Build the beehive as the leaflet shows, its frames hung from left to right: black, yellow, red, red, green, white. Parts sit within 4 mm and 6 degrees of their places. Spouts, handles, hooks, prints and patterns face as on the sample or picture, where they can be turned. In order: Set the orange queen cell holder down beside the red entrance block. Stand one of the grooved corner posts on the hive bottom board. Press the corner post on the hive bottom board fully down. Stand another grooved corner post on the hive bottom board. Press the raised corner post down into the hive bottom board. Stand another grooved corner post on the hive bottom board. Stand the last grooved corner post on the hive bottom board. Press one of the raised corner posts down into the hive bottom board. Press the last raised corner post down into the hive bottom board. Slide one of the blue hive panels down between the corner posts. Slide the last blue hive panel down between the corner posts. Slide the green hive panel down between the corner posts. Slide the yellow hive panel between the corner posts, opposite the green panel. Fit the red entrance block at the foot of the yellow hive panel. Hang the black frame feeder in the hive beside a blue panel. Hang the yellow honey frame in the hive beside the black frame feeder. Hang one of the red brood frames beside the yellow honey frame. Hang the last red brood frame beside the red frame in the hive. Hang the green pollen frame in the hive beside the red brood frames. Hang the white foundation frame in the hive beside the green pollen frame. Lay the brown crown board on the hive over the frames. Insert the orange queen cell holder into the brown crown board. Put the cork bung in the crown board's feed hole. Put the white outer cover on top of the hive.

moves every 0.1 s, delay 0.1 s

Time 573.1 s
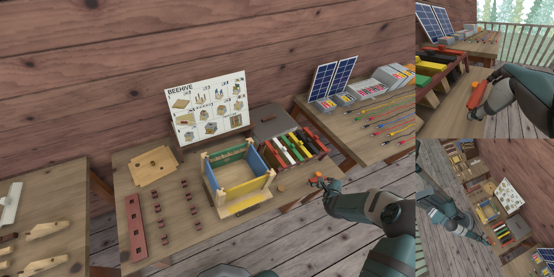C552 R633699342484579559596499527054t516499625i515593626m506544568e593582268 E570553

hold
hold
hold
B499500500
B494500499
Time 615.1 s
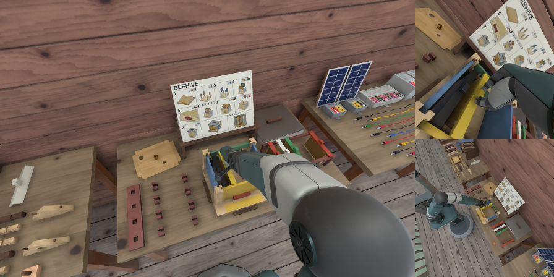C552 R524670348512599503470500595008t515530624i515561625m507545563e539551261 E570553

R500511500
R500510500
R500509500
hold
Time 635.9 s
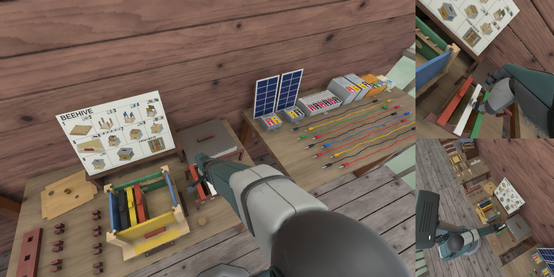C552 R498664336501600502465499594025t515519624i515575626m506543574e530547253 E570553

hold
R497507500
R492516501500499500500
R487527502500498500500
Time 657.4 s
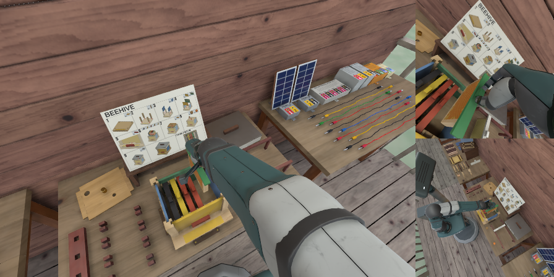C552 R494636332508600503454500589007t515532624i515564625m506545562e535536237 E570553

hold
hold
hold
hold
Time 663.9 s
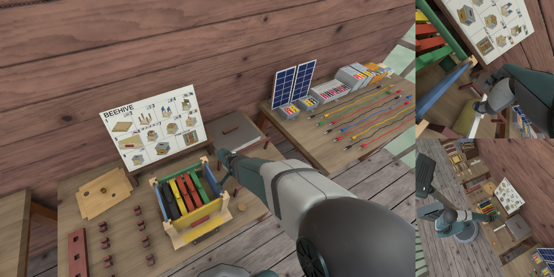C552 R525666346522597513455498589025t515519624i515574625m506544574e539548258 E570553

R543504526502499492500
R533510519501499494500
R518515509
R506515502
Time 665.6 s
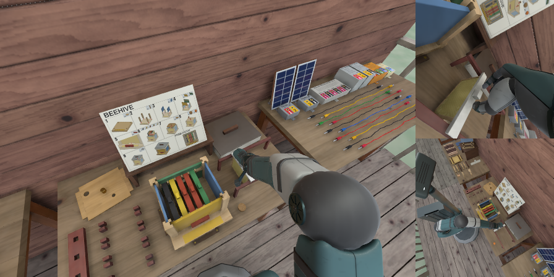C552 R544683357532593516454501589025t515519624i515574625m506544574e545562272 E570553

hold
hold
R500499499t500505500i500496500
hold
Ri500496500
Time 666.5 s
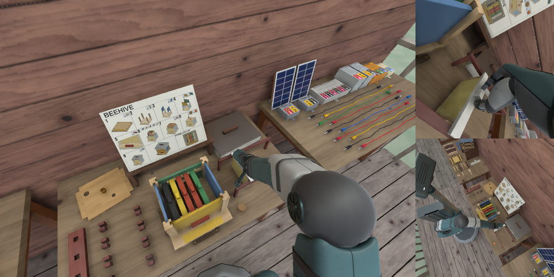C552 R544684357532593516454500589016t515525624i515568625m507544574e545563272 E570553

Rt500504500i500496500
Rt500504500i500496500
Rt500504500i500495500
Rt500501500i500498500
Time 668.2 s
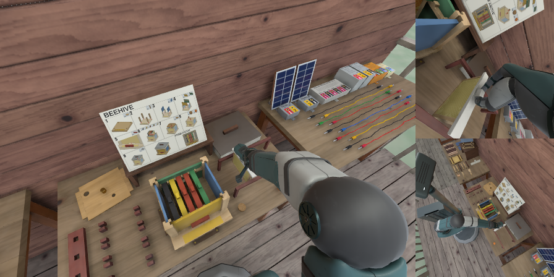C552 R544671357532593516454500589008t515530624i515562625m507544565e545556266 E570553

R500448494
R500448490
R500450488
R500454488
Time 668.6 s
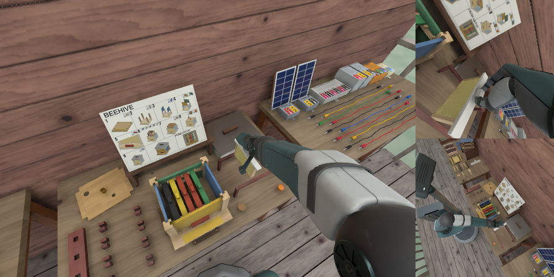C552 R544650354532593517454500589008t515531624i515562625m507545563e546545254 E570553

R500465490
R500476493
R501488497
R501495499
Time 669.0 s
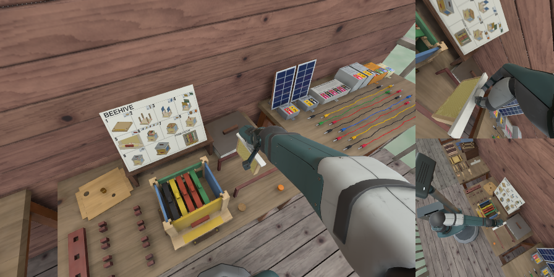C552 R544636350532593517454500589008t515531624i515562625m507545563e546539244 E570553

hold
hold
B499500500
R500500500 B492500500
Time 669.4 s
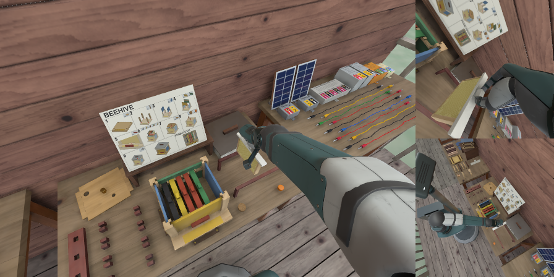C552 R544636350532593516454500589008t515531624i515562625m507545563e546538243 E570553

B478500500
B463500500
B451500501
B443500501
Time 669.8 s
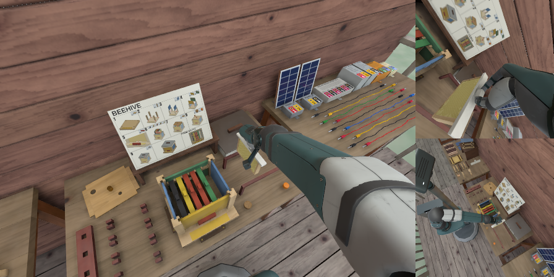C552 R544636350532593516454500589008t515531624i515562625m507545563e548538244 E570553

B441500501
B443500500
B451500500
B462500500
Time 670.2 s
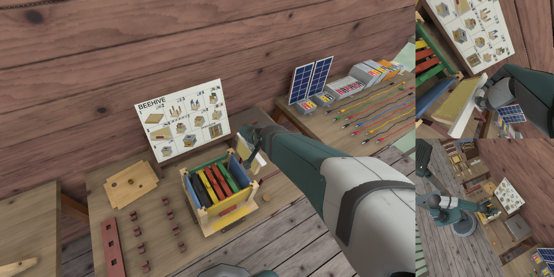C552 R544636350532593516454500589008t515531624i515562625m507545563e549538244 E570553

B477500501
hold
hold
hold
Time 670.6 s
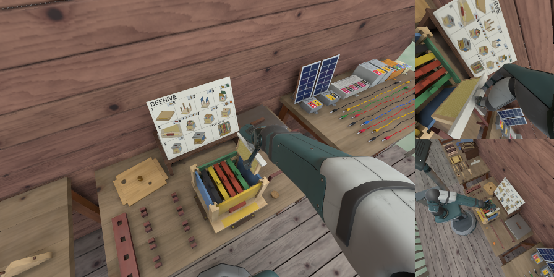C552 R544636350532593516454500589008t515531624i515562625m507545563e546538243 E570553

hold
hold
hold
hold
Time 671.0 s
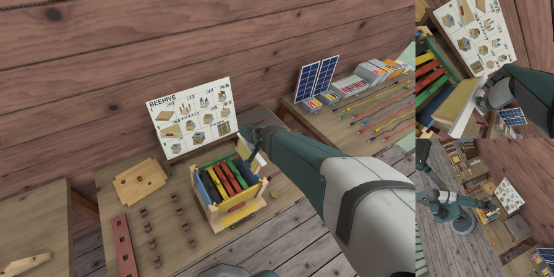C552 R544636350532593516454500589008t515531624i515562625m507545563e546538243 E570553

R500492499
R498485497
R496488492500500501500
R494499487
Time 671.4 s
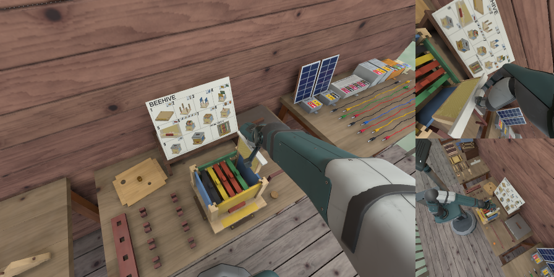C552 R543632350532593517454500589008t515531624i515562625m507545563e546538241 E570553

R494520489500500501500
R496538493
R498548497
R500549499
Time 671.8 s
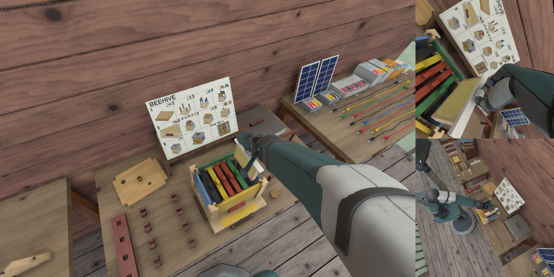C552 R541642346531594516454500589008t515531624i515562625m507545563e545538242 E570553

R500547499
R500543499
R500534499
R500523500
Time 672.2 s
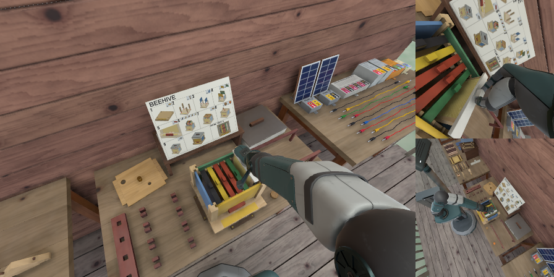C552 R541662346531594516454500589008t515531624i515562625m507545563e545545253 E570553

R500511500
hold
hold
hold
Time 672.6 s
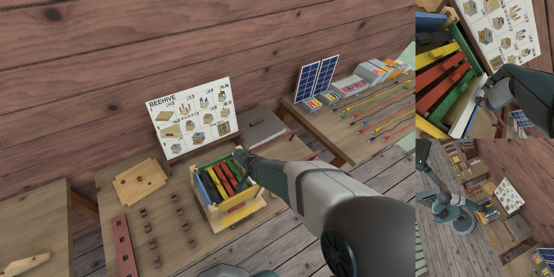C552 R542666346531594516454500589008t515531624i515562625m507545563e545548257 E570553

hold
hold
hold
R500500500501500500500
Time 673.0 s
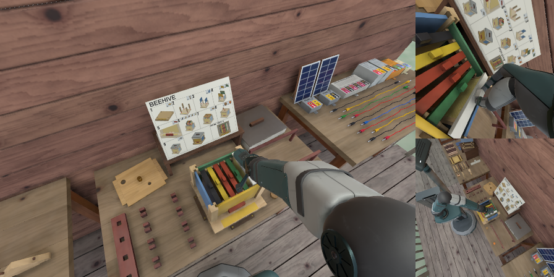C552 R542666346531594516454500589008t515531624i515562625m507545563e545548257 E570553

R501502500
R501505500
R500507500
R500510500
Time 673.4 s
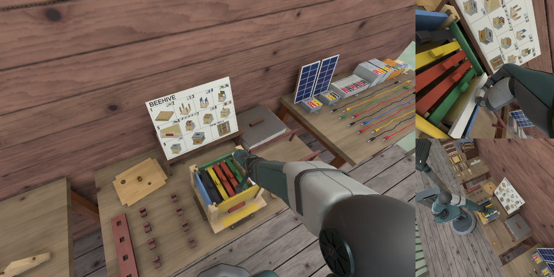C552 R542667346531594517454499589008t515531624i515562625m507545563e545548258 E570553

R500512499t500514496i503485495m500500499
R500512499
R500511499
R500510500
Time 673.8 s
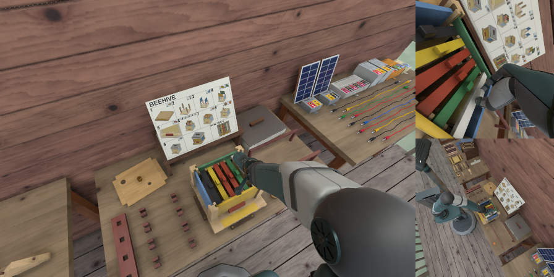C552 R542672346531594517454499589008t514531624i516562625m507545562e545550260 E570553

R500509500
hold
hold
hold
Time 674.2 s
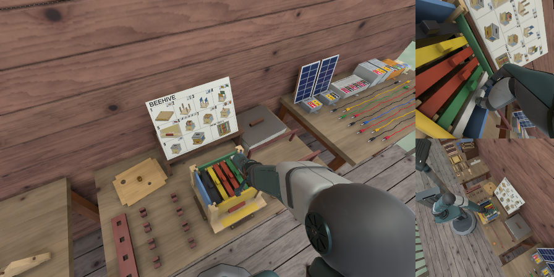C552 R542675346531594517454499589008t514530624i516562625m507545562e544552263 E570553

R500494499
R500486499
R500481500
R500481500t503515496
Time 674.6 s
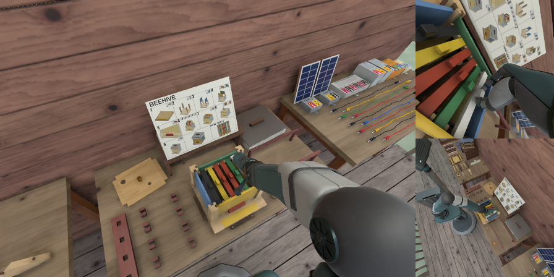C552 R542671346531594517454499589008t514530624i516562625m507545562e545551261 E570553

R500483500
R500485500
R500490499
hold
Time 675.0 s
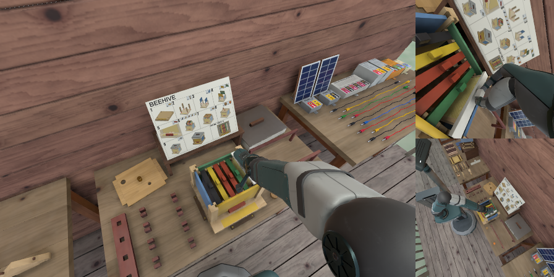C552 R542665346531594517454499589008t515530624i516562625m507545562e545547257 E570553

hold
hold
hold
hold
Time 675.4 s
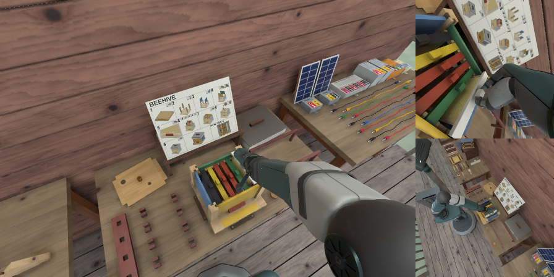C552 R542665346531594517454499589008t515530624i516562625m507545562e545547256 E570553

hold
R502503502498502501500
R503506504496504503500
R503505503497504503500
R501503501
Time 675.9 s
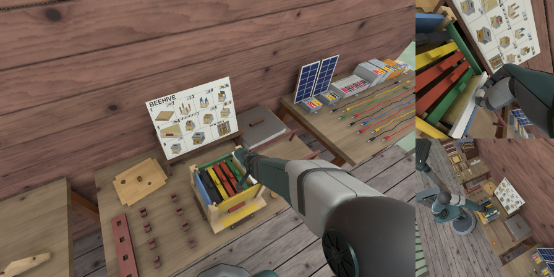C552 R542666346529595514456501590008t515530624i516562625m507545562e545548257 E570553

R500504499500500500500t503515495i501486495
R500507499
R500511500
R500513500
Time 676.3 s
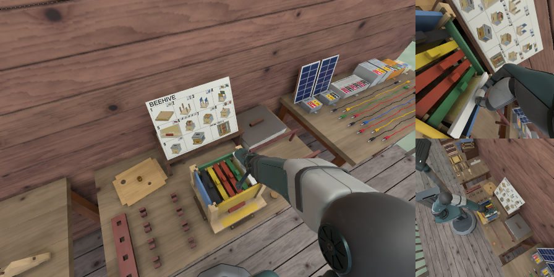C552 R542668347529595512458501591008t515531624i515562625m507545562e545549259 E570553

R500512500
R500511499
R500509500
R500509499
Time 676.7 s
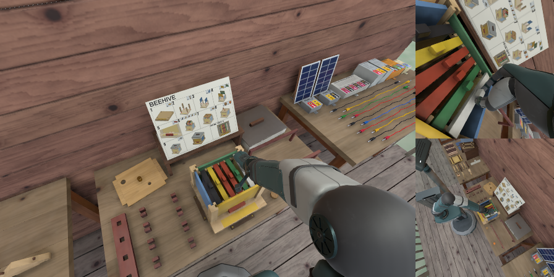C552 R542673347529595512458501591008t516531624i515562625m507545562e545552262 E570553

hold
R500505499
hold
hold
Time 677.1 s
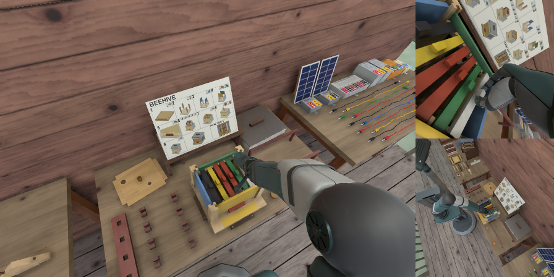C552 R542674347529595513458500591008t516530624i515562625m507545562e545553263 E570553

R498501497500497498500
R496497496500494496500
R496497497
R498498499500498499500
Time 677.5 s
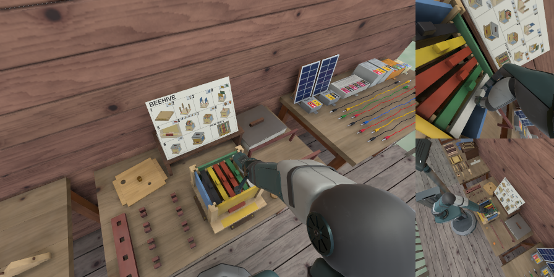C552 R542674346531594515454501589008t516530624i515562625m507545562e545552262 E570553

R500499500
hold
hold
hold
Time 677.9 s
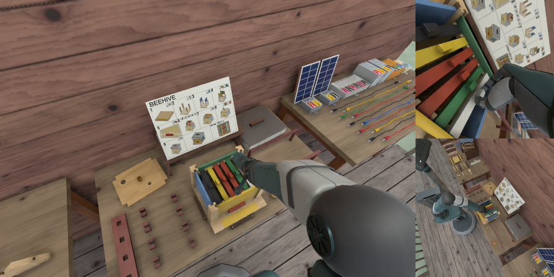C552 R541674346532594515453502588008t516530624i515562625m507545562e544552262 E570553

Rt500515496
hold
hold
R501499499501498499500
